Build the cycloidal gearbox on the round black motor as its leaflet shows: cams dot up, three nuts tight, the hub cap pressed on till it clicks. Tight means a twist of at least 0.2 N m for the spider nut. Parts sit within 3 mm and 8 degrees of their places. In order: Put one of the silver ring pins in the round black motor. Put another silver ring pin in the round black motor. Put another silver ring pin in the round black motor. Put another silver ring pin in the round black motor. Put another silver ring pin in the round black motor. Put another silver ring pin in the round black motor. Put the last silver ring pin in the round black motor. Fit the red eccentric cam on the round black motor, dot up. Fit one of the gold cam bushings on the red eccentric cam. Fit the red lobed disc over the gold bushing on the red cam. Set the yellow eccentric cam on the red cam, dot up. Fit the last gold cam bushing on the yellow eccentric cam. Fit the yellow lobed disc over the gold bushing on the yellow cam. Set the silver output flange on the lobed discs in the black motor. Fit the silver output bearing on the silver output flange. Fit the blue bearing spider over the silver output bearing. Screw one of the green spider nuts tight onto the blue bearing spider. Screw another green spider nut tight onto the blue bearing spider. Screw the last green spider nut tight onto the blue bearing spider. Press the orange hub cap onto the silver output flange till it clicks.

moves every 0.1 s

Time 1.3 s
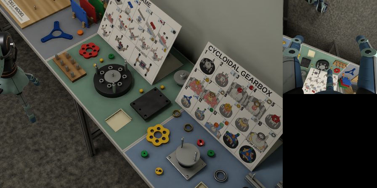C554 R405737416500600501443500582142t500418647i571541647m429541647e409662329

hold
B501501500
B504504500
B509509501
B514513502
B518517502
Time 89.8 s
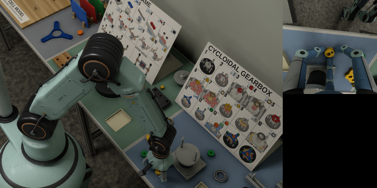C554 R517815389500600500475500597035t500475647i522513647m478513647e474677406

hold
Rt500506500i496497500m504497500
Rt500505500i496497500m505498500
Rt500505500i496497500m505498500
Rt500503499i497499499m503498499
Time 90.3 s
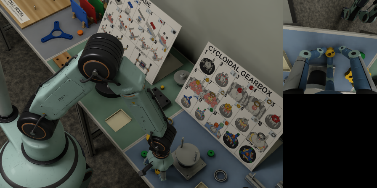C554 R517814389500600500475500597024t500481647i518510647m483510647e474677406

Rt500506497i492496496m508495496
Rt500510494i487493492m513492492
R500499500t500511494i486492492m514492492
R500491500
R500479500
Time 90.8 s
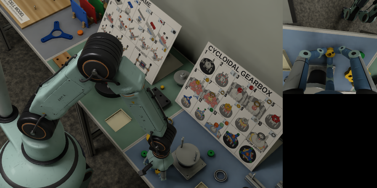C554 R517814389500600500475500597022t500482646i517510646m484509646e473677406

R499464502
R497454506t500510496
R489461525500503500500
R480476544500505500500
R475487555500507501500
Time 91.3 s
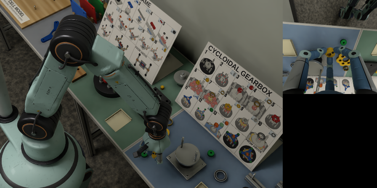C554 R513794399501600500479500598022t500482646i517510646m484509646e456666413

R474492557500508501500
R475494557501509500500
R475495558501509500500
R474495558501509501500
R474495558501510501500
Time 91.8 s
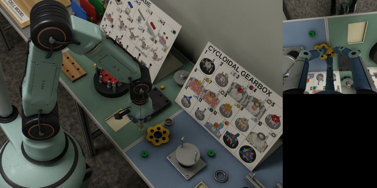C554 R499791431501600499495501600022t500482646i517510646m484509646e442662421

R474494558501510501500
R474494559501510501500
R474495558501510500500
R475495558502510500500
R475495560502510501500
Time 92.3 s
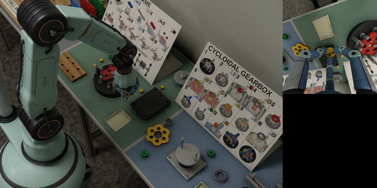C554 R486788459501600499512501599022t500482646i517510646m484509646e437662424

R474496559501510501500
R475500558501509501500
R475505556501507501500
R479513548501506501500
R483519538501505501500
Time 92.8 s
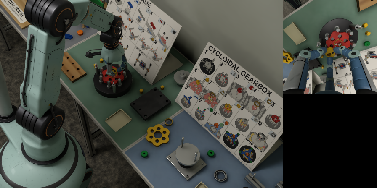C554 R472788491501600499529501596022t500482646i517510646m484509646e440665437

R490519524
R494516513502501500500
R497509505
R499503502
hold
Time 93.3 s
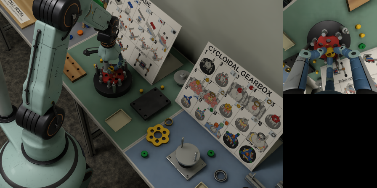C554 R469795498500600500531500595022t500482646i517510646m484509646e442669444

hold
R501504499500502500500
R501507498500503500500
R501508499
R500508500
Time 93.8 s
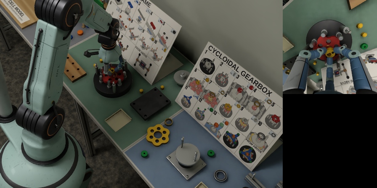C554 R469797498500600500534500594022t500482646i517510646m484509646e443669445

R500509500
R500509500
R500506500
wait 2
Rt500505498i493496497m507496497
Rt500499500i499500500m501500500
Rt500498500i502501500m498501500
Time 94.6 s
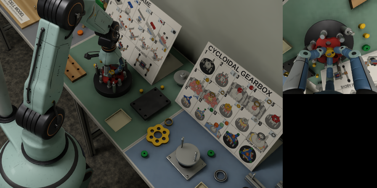C554 R469800498500600500534500594024t500481647i518510646m483510647e444671447

Rt500496500i503502500m497502500
Ri503502500
Ri502501500m498501500
Rt500498500i500500499
Ri499500500
R500496500
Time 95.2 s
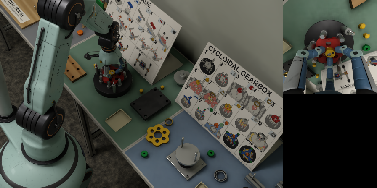C554 R469801498500600500534500594030t500477646i520512646m480511646e444671447

R501488500
R507479494500498500500i501500500
R518473484500493500500m499501500
R529478474500489501500
R537489466499486500500
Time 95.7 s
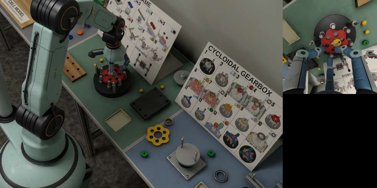C554 R477790492500600501525499597032t500476646i521512646m479512646e442667438

R541500463499483500500
R543509462499481500500
R542514463500481500500
R542516462500480499500
R543516462500480499500
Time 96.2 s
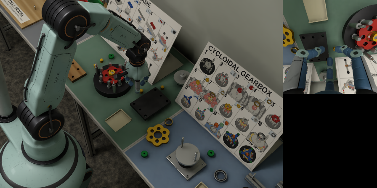C554 R499794471499600501491499600032t500476646i521512646m479512646e451668435

R543516462499480499500
R543516462499481499500
R542516464499483499500
R537515467500486499500
R532515472500489499500
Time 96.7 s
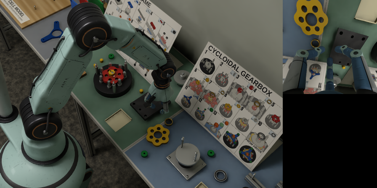C554 R520802453499600500461499592032t500476646i521512646m479512646e466675432

R523514481499493499500
R514513489
R506509494500499499500
R502504498
hold
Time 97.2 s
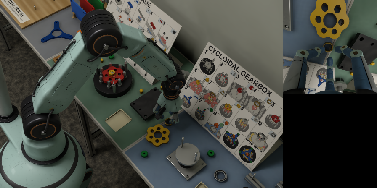C554 R528808445500600500453499588032t500476646i521512646m479512646e473679430

hold
R500503499499504500500t500494500i505503500m496503500
R501506497499509500500
R502509497500510500500
R501510497500508500500
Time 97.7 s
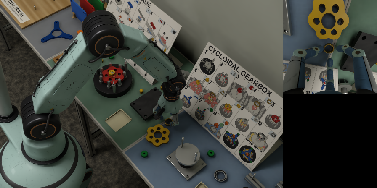C554 R529810444500600500462500592042t500471647i525514646m475515646e474680431

R500511498500505500500m499500500
R500511499
R500508500
hold
hold
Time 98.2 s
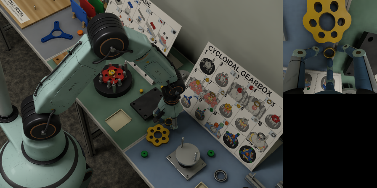C554 R529815443500600500466500594043t500470647i526515646m475515646e477683431

hold
Rt500505500i496498500m504498500
hold
Rt500505500m504498500
Rt500505500i496498500m504497500
Rt500505500i496498500m504497500
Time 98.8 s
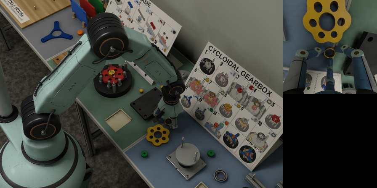C554 R529815443500600500466500594034t500476647i522513646m479513647e477683431

Rt500502500m504497500
Ri499500500m501499500
Rt500505498i495497498m506496497
Rt500510496i489494495m512493494
Rt500512494i486492493m514491492
R500495500t500512495
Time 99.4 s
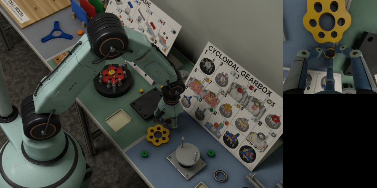C554 R529814444500600500466500594028t500479646i519511646m481512646e477683431

R500487500i488493494m513491493
R494479506500499500500t500511496
R482472516500497500500
R470473526500495500500
R462479534500494500500
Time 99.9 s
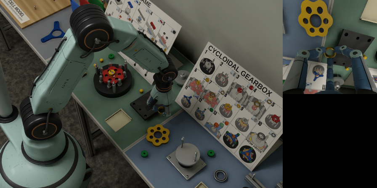C554 R520802452501600500461500592028t500479647i519511646m481511646e466675432

R458483538500493501500
R457484539500493501500
R456484539500492501500
R456484540500491501500
R457484540501491501500
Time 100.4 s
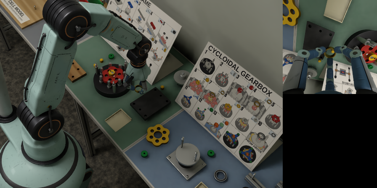C554 R496793474501600499448501585028t500479647i519511646m481511646e450668435

R457485539501492501500
R458489538500493501500
R458494539500493501500
R462502536501494501500
R467510530501495501500
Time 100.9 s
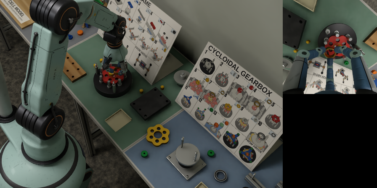C554 R474790493501600500438501578028t500479647i519511646m481511646e442666438

R477514521501496501500
R486514513
R494510507
hold
hold
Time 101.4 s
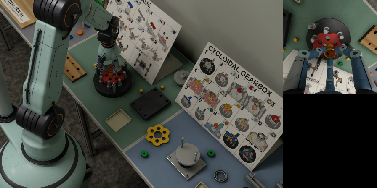C554 R469795499500600500435500576028t500479647i519511646m481511646e442669444

R500500500
hold
R500502499
R501505498t500511495m512490494
R501507498
R501507499
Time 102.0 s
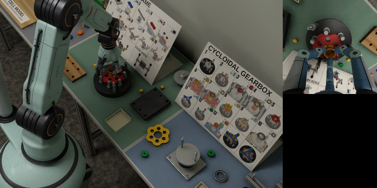C554 R469797498500600500435500576028t500479646i519511646m481511646e443669445

R500507500
R500509500
R500508500
hold
hold
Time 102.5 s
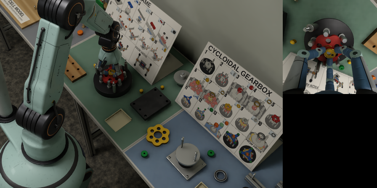C554 R469800498500600500435500576028t500479646i519511646m480511646e444671447

Rt500508496i492495496m510493495
Rt500503499i497498499m504498499
Rt500499500i501501500m499500500
Rt500497500i503502500m497501500
Rt500495500i504502500m496502500
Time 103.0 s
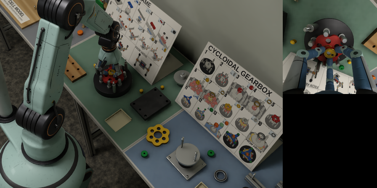C554 R469800498500600500435500576031t500477647i520512646m479512647e444671447

hold
Rt500497500i501501500
Ri501501500m499501500
R500498500t500499500
R500491500i501500501
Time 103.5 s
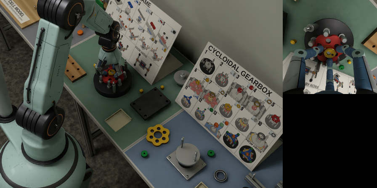C554 R469800498500600500435500576040t500472646i524514646m476514647e444671447

R501482498
R509472487500499500500
R518468474499498500500
R526477461499497500500
R532491453500496500500
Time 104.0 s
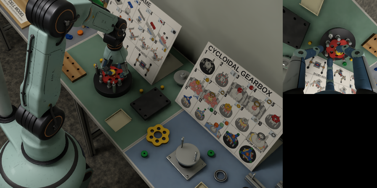C554 R478787485500600500433500574041t500472646i524514647m476514647e440665435

R535503450500495500500
R534511451499495500500
R534516451499495500500
R535519451499495499500
R534519450499495499500
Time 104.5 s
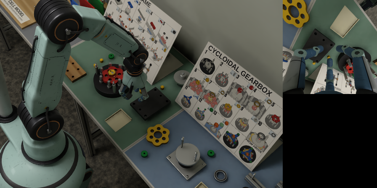C554 R497794458499600501426499567041t500472646i524514647m476514647e446665429

R534519450499495499500
R534519452499496499500
R533519454499496499500
R528518460499497499500
R523517466499498499500
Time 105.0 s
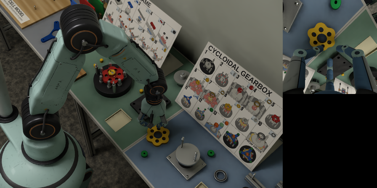C554 R512802436499600501422499562041t500472646i524514647m476514647e460670425

R515515478
R509513488499499499500
R504508495
hold
R500500500500500500500
hold
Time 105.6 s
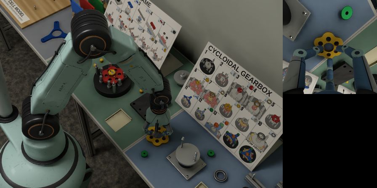C554 R517808429500600500421500561041t500472646i524514647m476514647e466673424

hold
R501505499
R502509497
R502511497
R501511498
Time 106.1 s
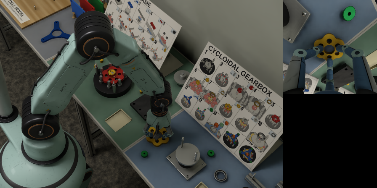C554 R517811428500600500421500561041t500472646i524514647m476514647e469675424

R500510499
R500508500
R500504500
R500503500i501501500
hold
Rt500499501m499501500
Rt500503499i495497498m505497498
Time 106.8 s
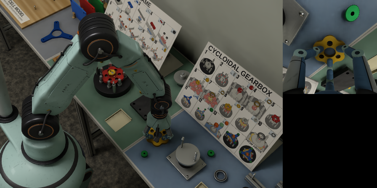C554 R518814428500600500421500561039t500473646i524514646m476514646e471677424

Rt500514494i481489491m519489491
Rt500524488i470483482m530483482
Rt500527486i467481478m533481478
Rt500523489i471483482m529483482
Rt500518492i472485483m528485483
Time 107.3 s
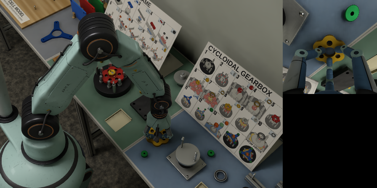C554 R518813428501600500421501561030t500479644i521511645m479511645e471677424

Rt500519491i471485482m529485482
Ri470484481m530484481
Rt500520490i469484480m530484480
R500502500t500521489i469483479m531483479
R500497500
R500489501
R497477505
R491470511500501500500
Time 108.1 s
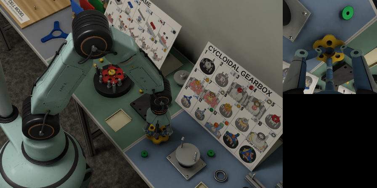C554 R517807429500600500421500562030t500478644i521510645m479510645e467674424

R483471523500502500500
R477476534500503500500
R473480540500503501500
R472482540500504501500
R472483540500504500500
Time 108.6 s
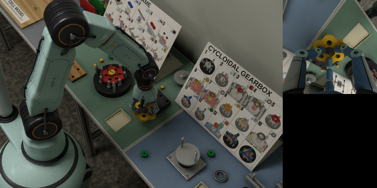C554 R504795448501600499425501566030t500478644i521510645m479510645e451666427

R472483540501505501500
R472482541501505501500
R472483541501505501500
R471484542500504500500
R471486542500504500500
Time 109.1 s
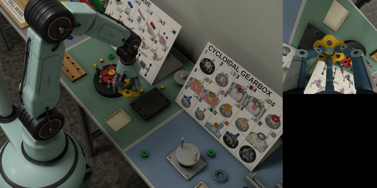C554 R488785471501600499431502572030t500478644i521510645m479510645e441663428

R471491543501505501500
R471497543501505501500
R471501543501504501500
R473504541501503501500
R477511533501503501500
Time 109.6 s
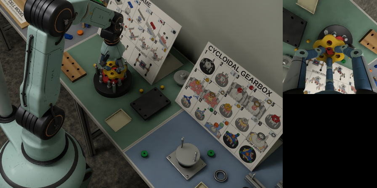C554 R472785493501600499437501578030t500478644i521510645m479510645e439665435

R484517523
R492517514
R496514507
R498508502
hold
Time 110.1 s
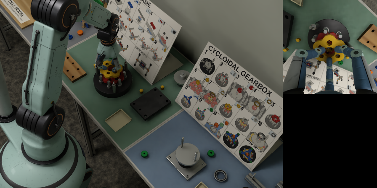C554 R469792498500600500438500578030t500478644i521510645m479510645e441668442

hold
hold
R501504500500501500500
R501508501
R501509501
R500509500
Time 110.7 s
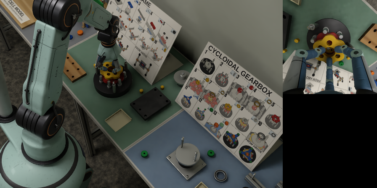C554 R469795499500600500438500579030t500478644i521510645m479510645e442669444

R500510499
R500511500
R500507500
hold
hold
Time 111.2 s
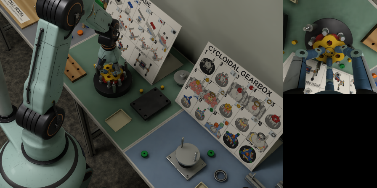C554 R469799498500600500438500579030t500478644i521510645m479510645e444670446

hold
R500501500t500520490i471485482m528485482
Rt500510496i483492492m517492492
R500496500t500498501i498500500m502500500
R501488500t500494502i504504501m496504501
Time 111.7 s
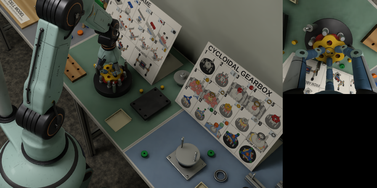C554 R469798498500600500438500579031t500477645i521510645m479510645e443670446

R509477500500502500500t500493502i504505502m496505502
R521468500500505500500t500495502m496504502
R533464501500508500500t500499501i502501501m498501501
R543465501500510500500
R548468501500511500500
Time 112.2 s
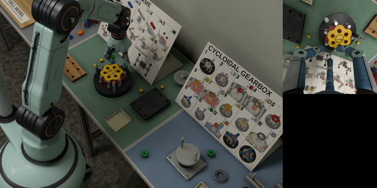C554 R482782498500600500447500585041t500472647i525514647m475514647e443667440

R551468501499512500500
R552469501499512500500
R551470501500512499500
R551469501500512499500
R551469501500512499500
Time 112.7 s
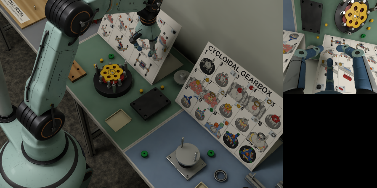C554 R510764499500600500468500595041t500472647i525514647m475514647e452671441

R553477501500512500500
R555490501500513500500
R554504502500513499500
R548515502499511499500
R539522501500509499500
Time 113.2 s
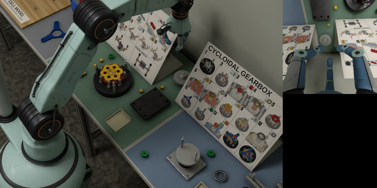C554 R538761499499600500489500599041t500472647i525514647m475514647e469684448

R528525501500507499500
R516526500500504499500
R507528500
R502527500
R500521500
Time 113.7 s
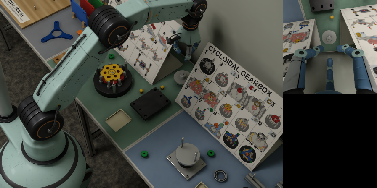C554 R546775499500600500496500600041t500472647i525514647m475514647e476692451

R499512500
R499506500
hold
hold
hold
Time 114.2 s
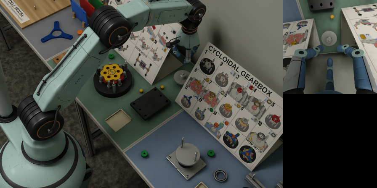C554 R546778499500600500496500600041t500472647i525514647m475514647e477692451

R500507499t500498500i501501500m499501500
R501515498
R501521498
R500523499
R499523500
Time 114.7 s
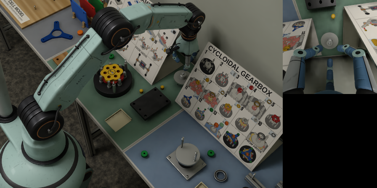C554 R546788498500600500496500600044t500470647i526515647m474515647e478695452

R500522500
R500520500
R500516500
R500509500
hold
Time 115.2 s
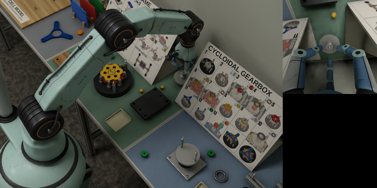C554 R546796498500600500496500600044t500470647i526515647m474515647e480698453

hold
R500500500
R500501500
R500507500
R501513500
R501517500
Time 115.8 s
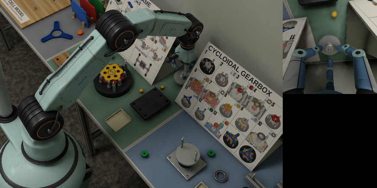C554 R547800498500600500496500600044t500470647i526515647m474515647e481699454

R500519500
R500517500
R499513500
R500507500
R500503500
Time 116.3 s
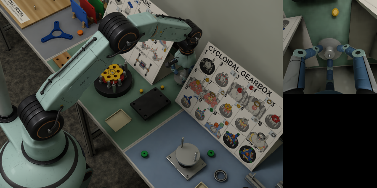C554 R547806498500600500496500600044t500470647i526515647m474515647e483702455

hold
hold
Rt500506500i495497500m505497500
hold
Rt500506500i495497500m505497500
Rt500506500i495497500m505497500
